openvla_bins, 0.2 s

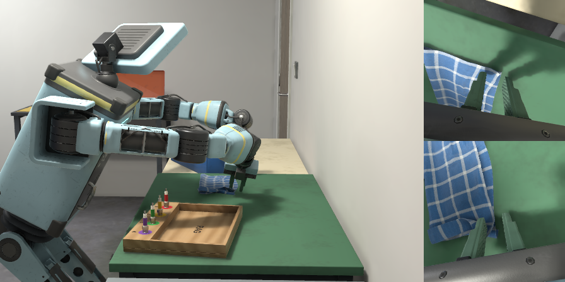R 85 159 2046, -14 74 66, 98 18 1, 26. L 86 118 2277, -18 97 -16, 98 18 0, 26. Base. Camera 557, 0 -98 -18

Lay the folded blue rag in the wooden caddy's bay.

129 124 127 128 128 128 59 129 124 127 128 128 128 60 128 128 128
